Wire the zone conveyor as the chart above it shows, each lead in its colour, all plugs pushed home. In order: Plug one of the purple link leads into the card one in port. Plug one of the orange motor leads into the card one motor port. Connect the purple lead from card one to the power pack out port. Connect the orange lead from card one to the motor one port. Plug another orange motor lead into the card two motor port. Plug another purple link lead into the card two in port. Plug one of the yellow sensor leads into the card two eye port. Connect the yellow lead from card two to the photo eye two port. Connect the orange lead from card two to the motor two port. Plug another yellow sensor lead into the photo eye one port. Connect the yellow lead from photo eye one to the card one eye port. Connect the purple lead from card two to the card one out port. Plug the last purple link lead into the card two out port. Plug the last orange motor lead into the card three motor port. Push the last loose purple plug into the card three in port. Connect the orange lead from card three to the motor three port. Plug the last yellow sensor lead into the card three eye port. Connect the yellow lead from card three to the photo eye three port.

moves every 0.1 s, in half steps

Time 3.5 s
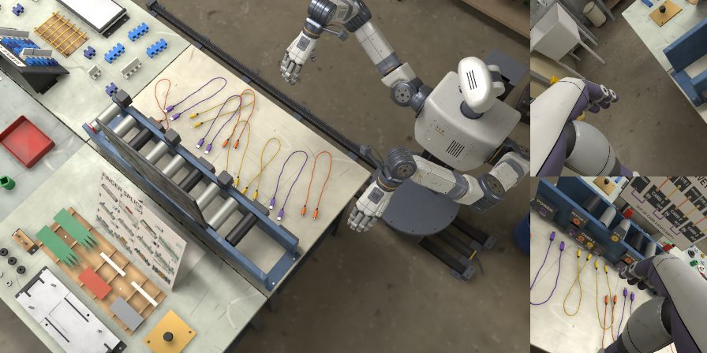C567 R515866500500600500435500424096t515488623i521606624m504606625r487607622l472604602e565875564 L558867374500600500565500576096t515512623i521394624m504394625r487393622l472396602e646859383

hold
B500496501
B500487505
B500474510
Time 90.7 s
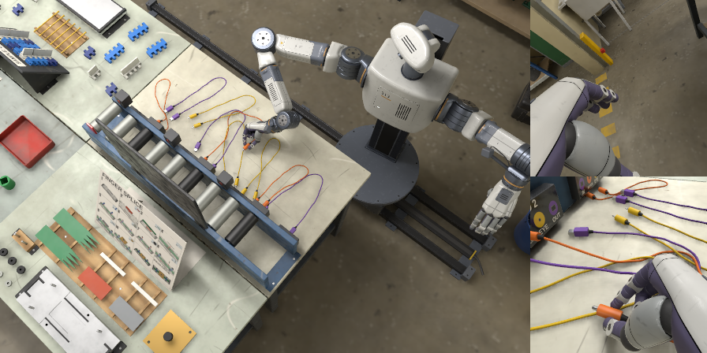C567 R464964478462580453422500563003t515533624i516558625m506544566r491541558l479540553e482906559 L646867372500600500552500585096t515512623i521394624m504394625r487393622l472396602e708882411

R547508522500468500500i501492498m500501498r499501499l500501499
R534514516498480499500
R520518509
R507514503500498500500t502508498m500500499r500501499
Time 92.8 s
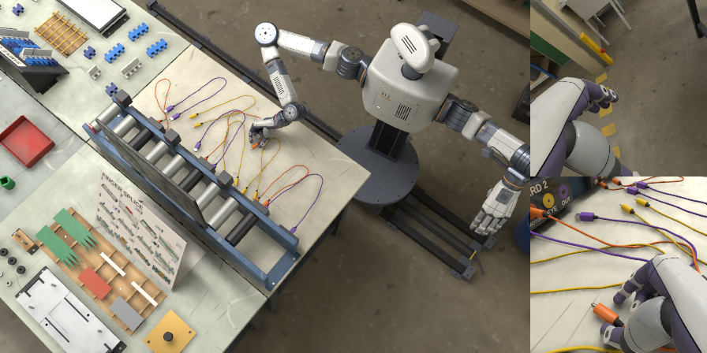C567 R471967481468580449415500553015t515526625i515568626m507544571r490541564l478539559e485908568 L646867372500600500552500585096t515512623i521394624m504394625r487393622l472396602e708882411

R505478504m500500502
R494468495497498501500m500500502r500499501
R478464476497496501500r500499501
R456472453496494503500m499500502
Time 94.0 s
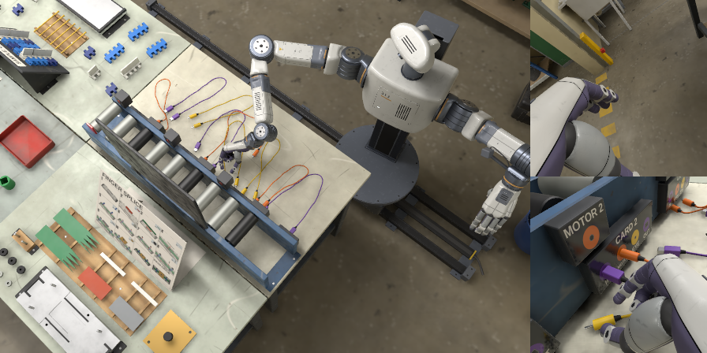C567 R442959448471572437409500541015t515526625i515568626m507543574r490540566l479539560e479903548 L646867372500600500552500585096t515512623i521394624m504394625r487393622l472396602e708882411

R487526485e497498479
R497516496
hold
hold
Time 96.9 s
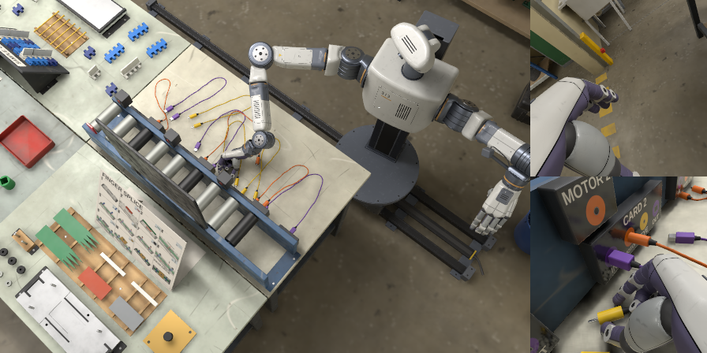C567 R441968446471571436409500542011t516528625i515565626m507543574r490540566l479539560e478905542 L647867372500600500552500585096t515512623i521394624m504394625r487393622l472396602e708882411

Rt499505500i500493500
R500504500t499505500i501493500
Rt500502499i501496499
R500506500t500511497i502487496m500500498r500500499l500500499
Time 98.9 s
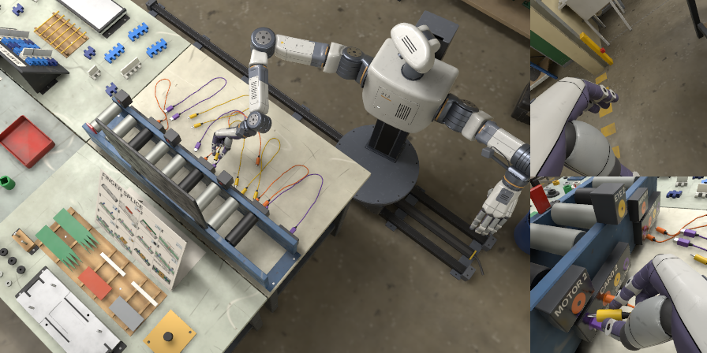C567 R433941459460572444418500558004t516532625i516557626m507545563r490542556l478542551e480899553 L646867372500600500552500585096t515512623i521394624m504394625r487393622l472396602e708882411

R439516573500538500500
R445542565503536499500
R455566543503528499500
R466580515502518501500
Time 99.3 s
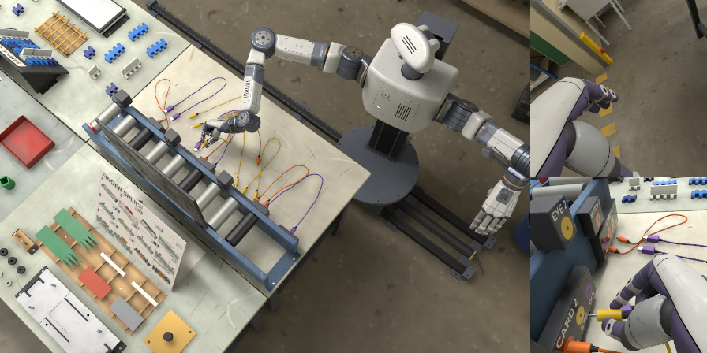C567 R421949473448573456435500576004t516532625i516557626m507545563r490543556l478542551e480902554 L646867372500600500552500585096t515512623i521394624m504394625r487393622l472396602e708882411

R474564494500512500500e491504458
R478528481t500514496i502487495e493494459
R486504482i502486495
Rt500512496i502489496
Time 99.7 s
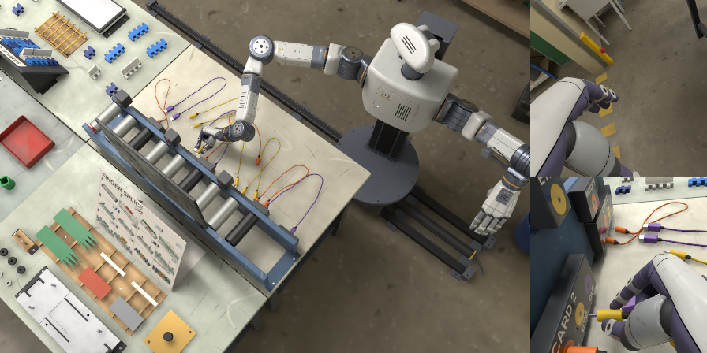C567 R416957471445573459439500580004t516532625i516557626m507545563r490543556l478542551e479902547 L646867372500600500552500585096t515512623i521394624m504394625r487393622l472396602e708882411

hold
hold
R496500500502502501500
R495498497502504501500
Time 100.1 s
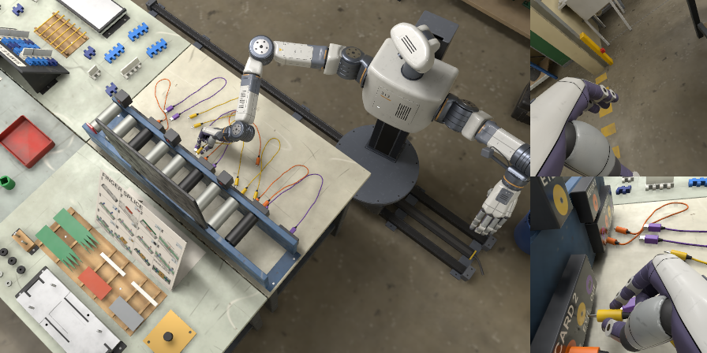C567 R415957471445573459440499580004t516532625i516557626m507545563r490543556l478542551e479902546 L646867372500600500552500585096t515512623i521394624m504394625r487393622l472396602e708882411

R494500495
R493500492
R492500489
R493500490500502500500
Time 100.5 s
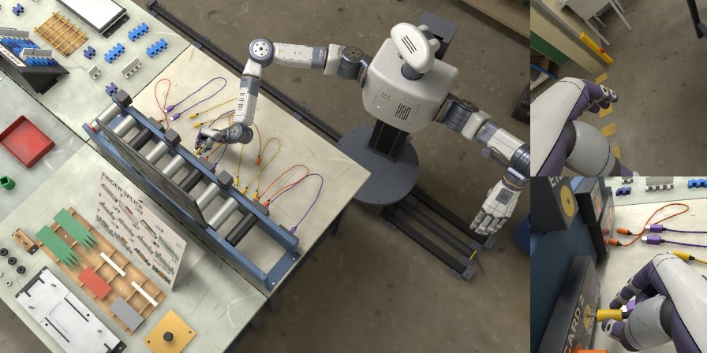C567 R414957469444573460441499581004t516532625i516557626m507545563r490543556l478542551e479901543 L646867372500600500552500585096t515512623i521394624m504394625r487393622l472396602e708882411

hold
hold
R498500499
Rt502512497
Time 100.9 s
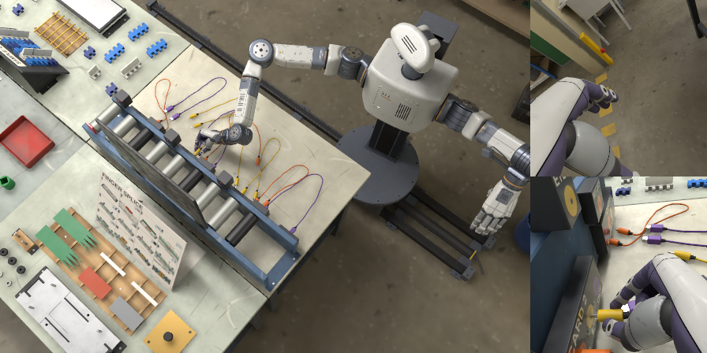C567 R414957469444573461442499581004t515532624i516557626m507545563r490543556l478542551e478901543 L646867372500600500552500585096t515512623i521394624m504394625r487393622l472396602e708882411

Rt502514496i502487495
Rt502520493i503481492
R499502497t503526490i504476489
R497502496t504530488i506473487
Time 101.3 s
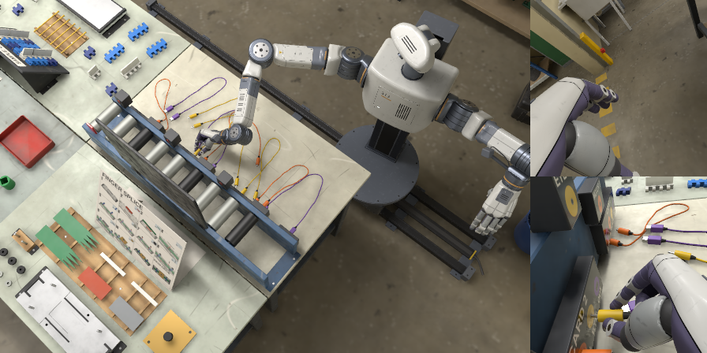C567 R414957469444573460441499581003t515533624i516556626m507545563r490543556l478542551e478901542 L646867372500600500552500585096t515512623i521394624m504394625r487393622l472396602e708882411

R497502496t504526490i505476489
R498502495t504529488i505472486
R496504494t505532486i506469484
Rt505535483i507466481
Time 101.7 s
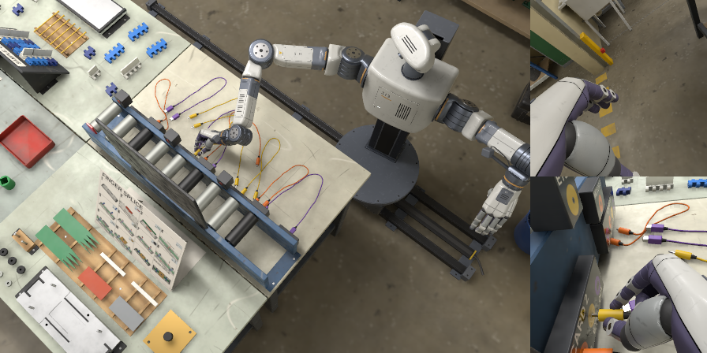C567 R413957468444573461442499581002t515533624i516556626m507545563r490543556l478542551e478901542 L647867372500600500552500585096t515512623i521394624m504394625r487393622l472396602e708882411

R496502494t506538481i508463478
R494502493
R494502493
R496502494
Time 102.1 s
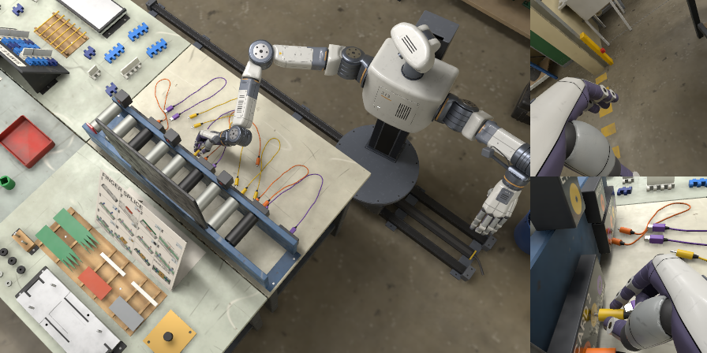C567 R413957467444573461442499581001t515534624i516557626m507545563r490543556l478542551e478901541 L647867372500600500552500585096t515512623i521394624m504394625r487393622l472396602e708882411

R496502494
R495502491
R493502490
R493502490
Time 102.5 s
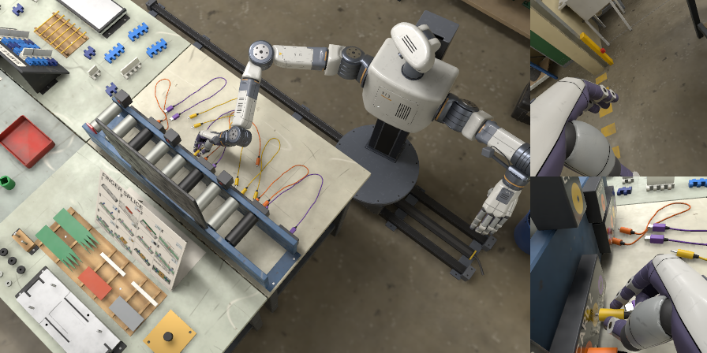C567 R413957467444573461442499581001t515534624i516557626m507545563r490543556l478542551e478901540 L647867372500600500552500585096t515512623i521394624m504394625r487393622l472396602e708882411

R493504488
R493504486
R493504486
R492504485t509536482i509462477
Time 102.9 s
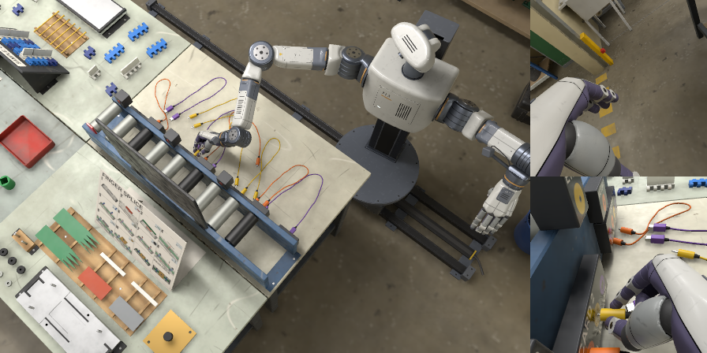C567 R412957467444573461442499581001t513535624i516557626m507545563r490543556l478542551e478901539 L647867372500600500552500585096t515512623i521394624m504394625r487393622l472396602e708882411

hold
R493506486
R492508485
hold
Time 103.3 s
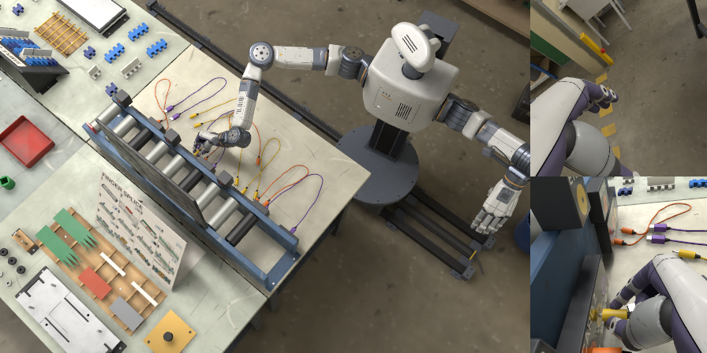C567 R412957466444573461442499582000t512536623i516557626m507545563r490543556l478542551e478901539 L647867372500600500552500585096t515512623i521394624m504394625r487393622l472396602e708882411

R492508485
Rt513535482
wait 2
R491506487i508463478
hold
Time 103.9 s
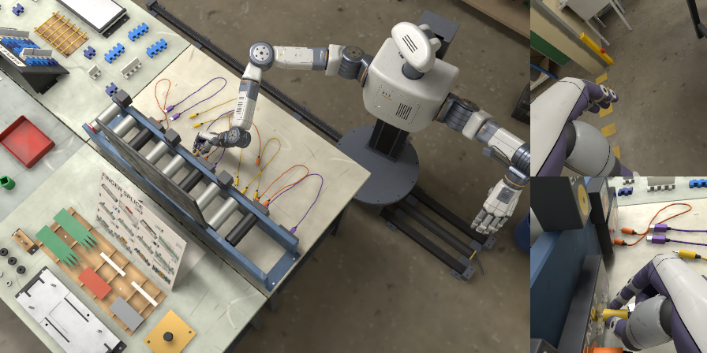C567 R412956466444573461442499581000t513538623i516556626m507545563r490543556l478542551e478901538 L647867372500600500552500585096t515512623i521394624m504394625r487393622l472396602e708882411

R491510487i509463477
R490516489t504530484i507466479
hold
hold
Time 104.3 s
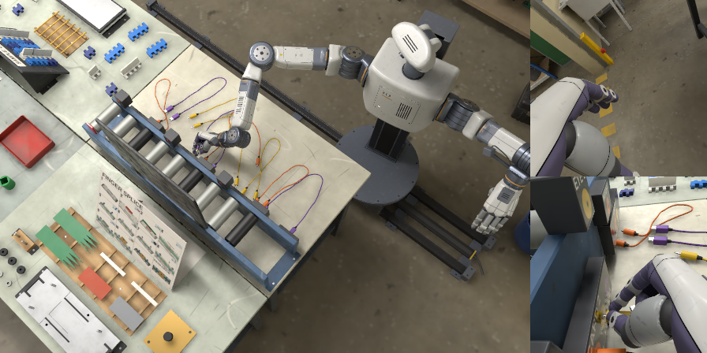C567 R412955465443572461442499581000t515542622i517553625m507545563r490543556l478542551e478901538 L647867372500600500552500585096t515512623i521394624m504394625r487393622l472396602e708882411

hold
hold
R495510496500500500500t505528485i507466479
R499504502502498501500t503520490i505475486m500500502r500499502l500499501
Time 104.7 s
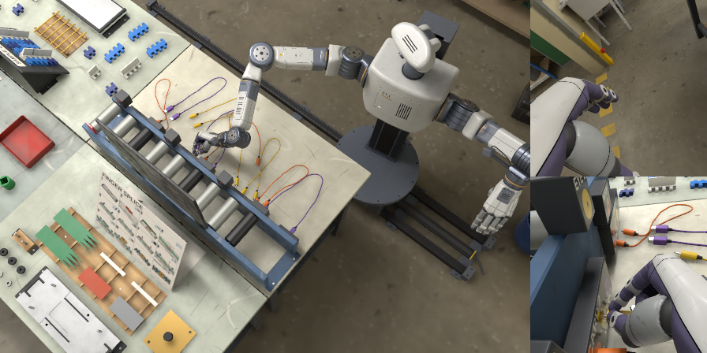C567 R412955465443572461442499582000t515542622i517553625m507545563r490543556l478542551e478901538 L647867372500600500552500585096t515512623i521394624m504394625r487393622l472396602e708882411

R507506512504492495500t501502499i501494496m500499508r500499504l501498505
R515510525507484490500t500490502i498508500m500499506r500496507l500499506
R522516533509482486500t499488502i498511501m499499508r500498507l501499507
R519516531509482486500t498487502i498512501r500499505
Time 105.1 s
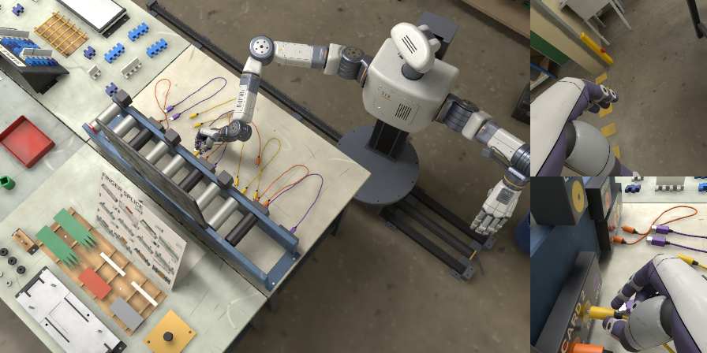C567 R415957470452578459434499575005t516532624i515561625m506543572r490540564l479540558e479901546 L647867372500600500552500585096t515512623i521394624m504394625r487393622l472396602e708882411

R509510518506488492500t498492501i499507501r500501503
Rt499499500i499502500m500500502r500500502
Rt500502500i500499500r500500501
Ri500498500
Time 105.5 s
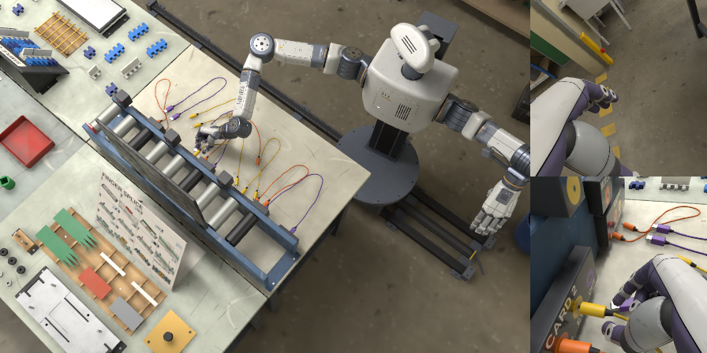C567 R416958471456580459431499572010t515529624i515565625m506543575r490540566l479539559e479902550 L646867372500600500552500585096t515512623i521394624m504394625r487393622l472396602e708882411

Rt500506500i500496500
R500502500500502500500t500505500i500496500
R500502500500504500500t500505500i501495500
R499500497500504500500t500504500i500495500
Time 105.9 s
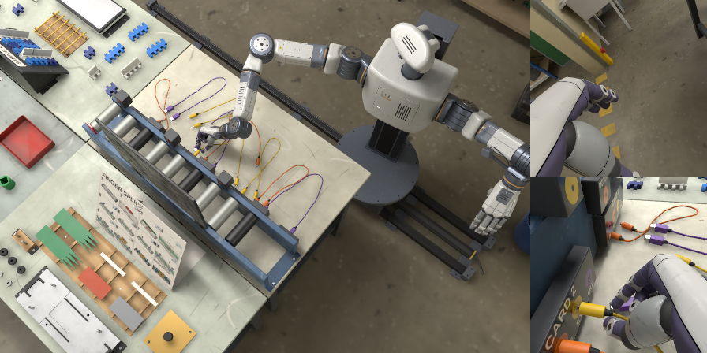C567 R416958472455580459432499574002t515535624i516560625m506543575r490540566l479539559e479902549 L646867372500600500552500585096t515512623i521394624m504394625r487393622l472396602e708882411

R499500497500504500500t500504500i500495500
R500500500500506500500t500505500i500495500
R500500500500506500500t500505500i500495500
R497500496500504500500t500501500
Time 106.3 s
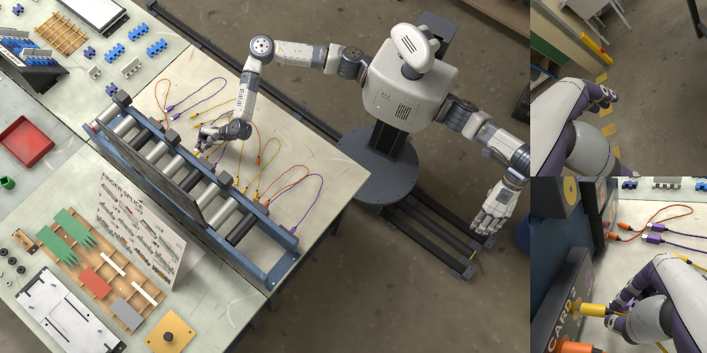C567 R416958471454580461435499576000t515538625i516556626m506543575r490540566l479539559e479902547 L646867372500600500552500585096t515512623i521394624m504394625r487393622l472396602e708882411

R496500494500504500500t501507498i501493498m500500499r500500499
R493498490500508500500t502512496i502488496m500500497r500500497l500500497
R493498486500512500500t502515496i502486495
R491500481500514500500t503514496m500500497r500500497
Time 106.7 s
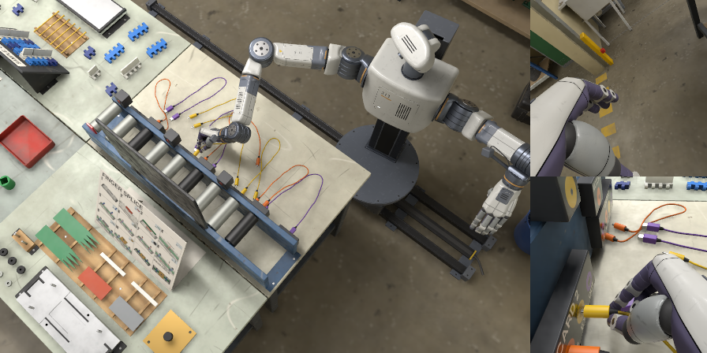C567 R415958470451580465441499580000t511541624i516556626m506543572r490540563l479540557e479901543 L647867372500600500552500585096t515512623i521394624m504394625r487393622l472396602e708882411

R490500478499514502500m500500497r500500497l501501498
R489500477499510502500i503484494m500500497r500500497l501501498
R488498474497504501500m500500497r500500497l500501498
R488498474497500501500
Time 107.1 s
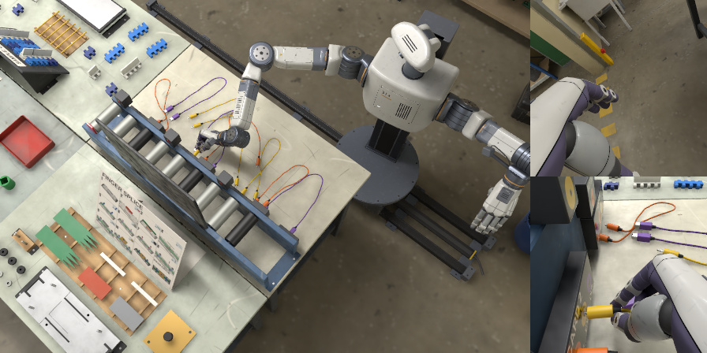C567 R415958469449580469447499585000t508544623i516558627m506543568r490540560l479541554e478901538 L647866372500600500552500585096t515512623i521394624m504394625r487393622l472396602e708882411

Ri503482494m500500497r500501497l500500498
R489500477
Rm500500497l500501498
Rm500500497r499501498l500501498
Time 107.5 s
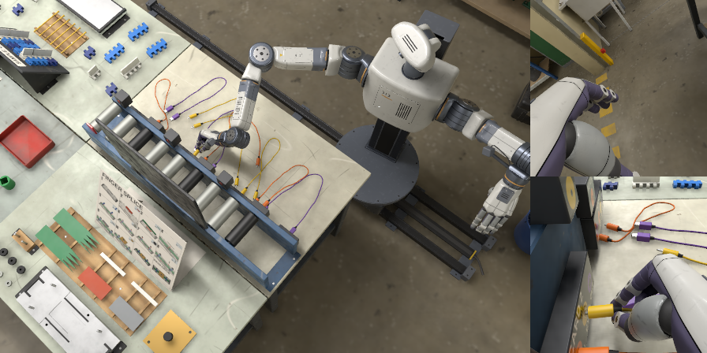C567 R415958469449580469447499585000t508544623i515559627m506543566r490541557l479541552e478901537 L647866372500600500552500585096t515512623i521394624m504394625r487393622l472396602e708882411

R491500476497498501500
R492500474497500501500m500501498r500501499
R490498475
R488496479
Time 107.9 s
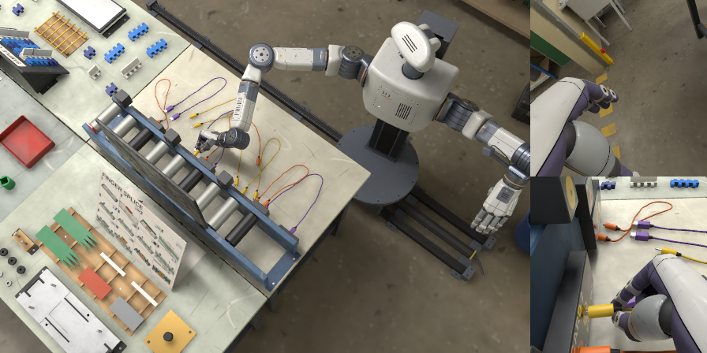C567 R415958469448580470449499586000t508545623i515560627m506545563r490542556l478542551e478901536 L647866372500600500552500585096t515512623i521394624m504394625r487393622l472396602e708882411

R486498482
R483502483
R485504480
R489506477
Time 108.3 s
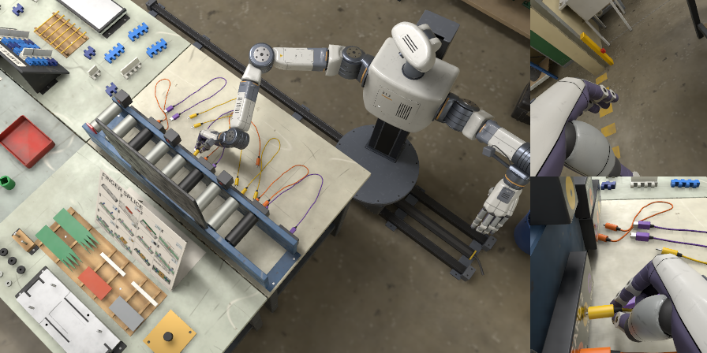C567 R415958469448580470449499586000t508544623i515559627m506545563r490542556l478542551e478901536 L647866372500600500552500585096t515512623i521394624m504394625r487393622l472396602e708882411

R492502474
R492498474
R490498475
R488498479
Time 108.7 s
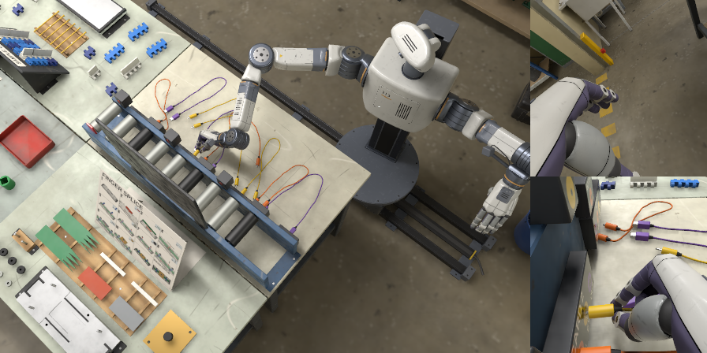C567 R415958469448580470449499586000t508545623i515559627m506545563r490542556l478542551e478901536 L647866373500600500552500585096t515512623i521394624m504394625r487393622l472396602e708882411

hold
R488500479
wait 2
R493500490499498502500t508506498i503482494m500500501r499501500e500494496
R498500499t508498500i502491497m500499505r499500503l501498502e500492504
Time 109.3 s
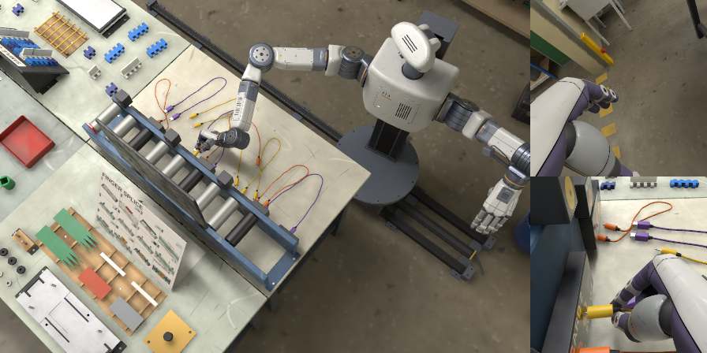C567 R415958469448580470449499586000t509543623i516558627m506544563r490542556l478542551e478901536 L647867372500600500552500585096t515512623i521394624m504394625r487393622l472396602e708882411

R500502504500488500500t507489501i500501498m500499510r500498508l500499504
R501502507500474500500t506488501i500506498m500500506r500498506l500498505
R502500510497468501500t506488502i499507499m500500503
R504500511497472501500t504492501m500500502r500500502l500500502
